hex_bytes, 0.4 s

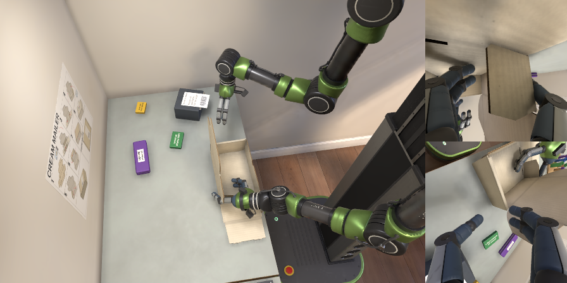R 26 1045 788, -13 76 -63, -15 -64 -75, 45, tips 0 -31 146, 12 30 147, -12 30 147. L 35 1149 532, -54 57 62, -81 -15 -57, 78, tips 0 52 145, 12 -44 144, -12 -43 147. Base. Camera 1180, -1 84 54, 100 1 0

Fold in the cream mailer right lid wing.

4C88128C57117398D0A5D8008008008008008008008008007FF801806800800800678800800800800800800800800800800800800
